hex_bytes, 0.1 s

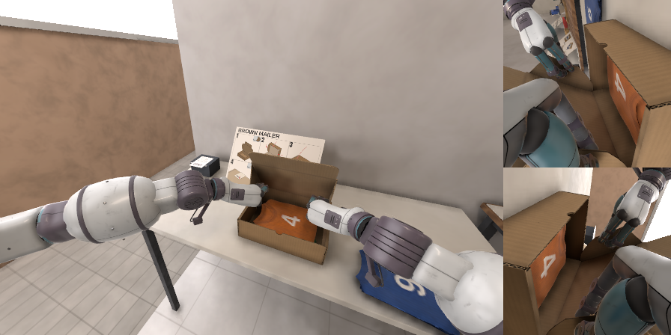R 229 400 462, 34 40 85, -92 -5 39, 0, tips 22 39 152, 30 57 153, 5 57 153. L 20 402 552, 34 40 85, -93 5 35, 0, tips 20 -39 152, 28 -56 153, 5 -56 152. Base. Head 17 29. Camera 548, 0 49 87, 100 0 0

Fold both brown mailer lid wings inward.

8537EE8067F476280CFFF80080080080080080080080080085180E80080775D800FFF800800800800800800800800800800800800800800
